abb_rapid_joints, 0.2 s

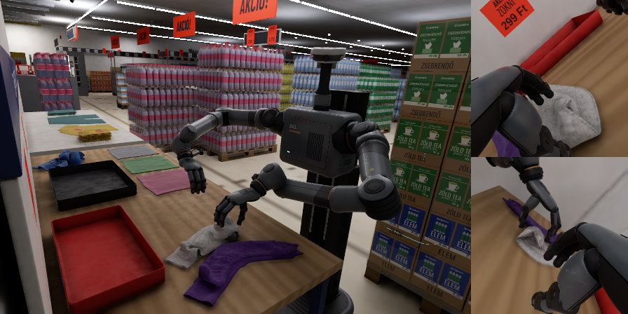R joints 29 85 -34 111 137 -52 -68, 497 -215 91, 6 34 -94, 18 92 35, 50, tips 17 13 123, 27 80 125, 6 80 125, -16 80 121. L joints 56 49 -87 127 1 -77 96, 497 -8 49, 30 -6 -95, -93 18 -30, 71, tips 17 -3 123, 28 -91 124, 6 -91 124, -17 -91 121. Torso joints 589. Base. Camera 1026 654 537, -61 -74 -29, -78 63 4
T_ROB_R: MoveAbsJ [29.2,84.8,-34.4,111.0,136.8,-51.6,-67.7], vmax, fine, tool0;
T_ROB_R: g_MoveTo 50.1;
T_ROB_R: Set_thumb [16.6,13.4,123.3];
T_ROB_R: Set_index [26.6,79.8,124.6];
T_ROB_R: Set_middle [5.6,80.2,124.6];
T_ROB_R: Set_ring [-15.5,80.0,120.9];
T_ROB_L: MoveAbsJ [55.8,48.7,-86.8,127.0,0.6,-76.6,95.6], vmax, fine, tool0;
T_ROB_L: g_MoveTo 71.5;
T_ROB_L: Set_thumb [16.5,-2.9,123.5];
T_ROB_L: Set_index [27.6,-90.8,124.5];
T_ROB_L: Set_middle [5.6,-91.0,124.2];
T_ROB_L: Set_ring [-16.5,-90.8,121.5];
Set_torso [589.4];
Set_base [0.0,0.0,0.0];

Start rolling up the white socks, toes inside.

T_ROB_R: g_MoveTo 50.5;
T_ROB_R: Set_thumb [16.6,13.1,123.3];
T_ROB_R: Set_index [26.2,80.1,124.6];
T_ROB_R: Set_middle [5.6,80.3,124.6];
T_ROB_R: Set_ring [-15.2,80.2,120.9];
T_ROB_L: MoveAbsJ [54.6,48.1,-87.7,125.6,-1.3,-75.8,96.1], vmax, fine, tool0;
T_ROB_L: g_MoveTo 72.0;
T_ROB_L: Set_thumb [16.6,-2.6,123.4];
T_ROB_L: Set_index [27.4,-91.0,124.5];
T_ROB_L: Set_middle [5.6,-90.4,124.2];
T_ROB_L: Set_ring [-16.3,-91.0,121.5];
